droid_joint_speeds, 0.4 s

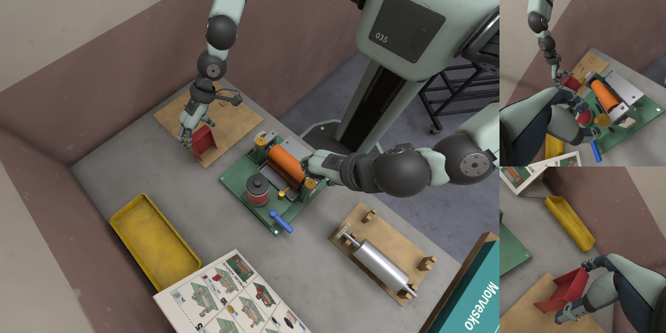R joints 118 32 46 84 40 3 -37, 638 -234 120, 1 -1 -100, 100 1 1, 81, tips 13 -9 103, 20 88 105, 6 89 105, -8 34 55. L joints 137 15 14 86 -23 -45 -65, 537 100 208, 1 0 -100, -12 99 0, 36, tips 13 -15 104, 20 -64 105, 5 -64 105, -8 -33 56. Torso joints 691. Base. Camera 779 164 715, -26 -34 -90, -72 69 -5

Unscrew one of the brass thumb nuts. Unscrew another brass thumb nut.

[0.23, -0.06, 0.06, 0.10, 0.23, -0.09, 0.17, 0.00, 0.000, -0.002, 0.000, 0.000, 0.000, 0.000, 0.000, 0.000, 0.000, 0.000, 0.000, 0.000, -0.30, -0.04, 0.15, -0.52, -0.30, -0.67, -0.28, 0.55, 0.000, 0.000, 0.000, 0.000, 0.000, 0.000, 0.000, 0.000, 0.000, 0.000, 0.000, 0.000, 0.000, 0.000, 0.000, 0.000]
